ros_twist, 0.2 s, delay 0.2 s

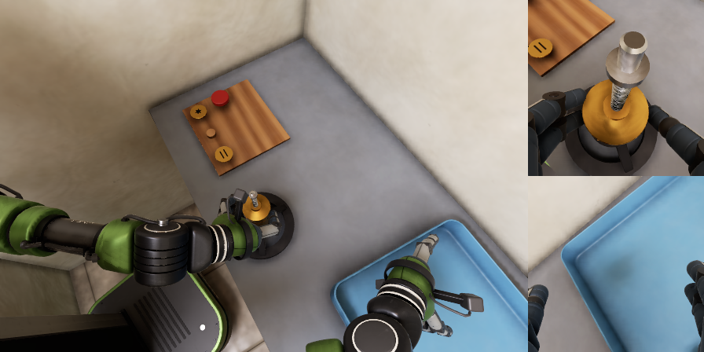R 655 -432 972, 57 -36 -74, -69 -69 -21, 126, tips 0 -75 146, 12 74 147, -12 74 147. L 514 -113 943, 59 31 -74, 46 -89 0, 55, tips 0 37 146, 12 -36 147, -12 -36 147. Base. Camera 428 -285 1522, 24 34 -91, 75 -66 -5

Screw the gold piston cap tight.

right_twist: {linear: {x: 0.000, y: 0.000, z: 0.000}, angular: {x: 0.00, y: 0.00, z: 0.00}}
right_gripper: {position: 0.126}
right_thumb: {thumb_x: 0.000, thumb_y: 0.000, thumb_z: 0.000}
right_index: {index_x: 0.000, index_y: 0.000, index_z: 0.000}
right_middle: {middle_x: 0.000, middle_y: 0.000, middle_z: 0.000}
left_twist: {linear: {x: -0.003, y: 0.005, z: -0.004}, angular: {x: 0.01, y: 0.01, z: -1.26}}
left_gripper: {position: 0.037}
left_thumb: {thumb_x: 0.000, thumb_y: 0.000, thumb_z: 0.003}
left_index: {index_x: 0.000, index_y: 0.001, index_z: 0.000}
left_middle: {middle_x: 0.000, middle_y: 0.004, middle_z: 0.000}
cmd_vel: {linear: {x: 0.000, y: 0.000}, angular: {z: 0.00}}
